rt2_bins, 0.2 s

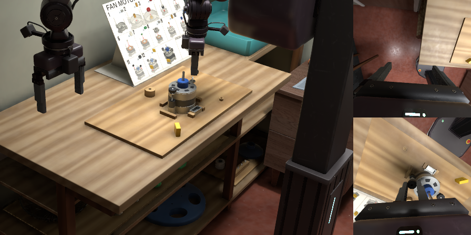R 435 -261 130, -1 0 -100, -57 82 1, 24. L 401 369 294, 0 0 -100, 0 -100 0, 110. Base. Camera -479 1218 953, 47 -72 -50, -82 -57 6

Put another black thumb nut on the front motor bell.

0 130 130 125 128 128 128 254 128 128 128 128 128 128 0 128 128 128
